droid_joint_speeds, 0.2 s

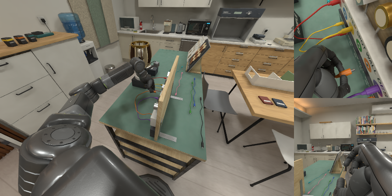R joints 23 46 37 117 98 -75 22, 385 -332 452, 38 79 -49, 78 1 62, 15, tips 17 25 107, 17 68 108, 6 43 75, -10 40 66, -22 39 60. L joints 55 57 -44 91 76 -81 53, 502 303 170, -25 -49 -83, -88 -25 41, 0, tips 18 -35 106, 19 -56 108, 7 -45 63, -10 -43 56, -22 -42 51. Torso joints 373. Base. Head 35 44. Camera 60 46 609, 59 41 -69, 57 -82 0

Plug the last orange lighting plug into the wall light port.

[0.00, 0.00, 0.00, 0.00, 0.00, 0.00, 0.00, 0.84, 0.000, 0.000, 0.000, 0.000, 0.000, 0.000, 0.000, 0.000, 0.000, 0.000, 0.000, 0.000, 0.000, 0.000, 0.000, -0.01, -0.06, -0.02, -0.06, 0.00, -0.01, -0.06, 1.00, -0.005, 0.037, 0.030, -0.010, -0.035, 0.031, 0.000, -0.006, -0.005, 0.001, -0.006, -0.006, -0.002, -0.005, -0.006, 0.000, 0.000, 0.000, 0.00, 0.00, 0.00]
